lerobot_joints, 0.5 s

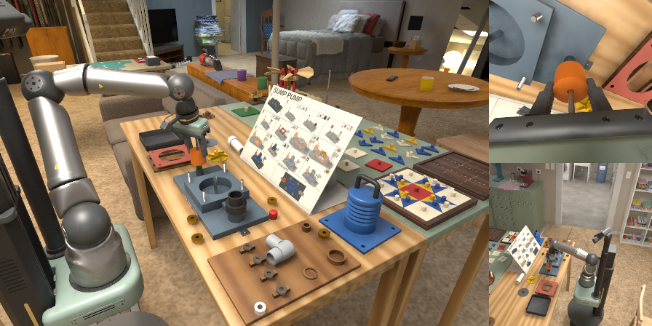R joints 76 -37 61 118 42 76 -57, 398 104 109, 18 11 -98, -50 86 0, 48. Torso joints 294. Base. Camera 105 -767 542, 42 78 -47, 88 -48 -1
{"j1.pos": 76.5, "j2.pos": -36.8, "j3.pos": 61.3, "j4.pos": 117.9, "j5.pos": 42.3, "j6.pos": 76.4, "j7.pos": -57.2, "grip.pos": 44, "t1.pos": 293.7, "forward.pos": 0.0, "left.pos": 0.0, "turn_left.pos": 0.0}

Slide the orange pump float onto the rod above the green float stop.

{"j1.pos": 76.5, "j2.pos": -36.8, "j3.pos": 61.5, "j4.pos": 118.2, "j5.pos": 42.4, "j6.pos": 76.1, "j7.pos": -57.2, "grip.pos": 56, "t1.pos": 294.2, "forward.pos": 0.0, "left.pos": 0.1, "turn_left.pos": 0.0}
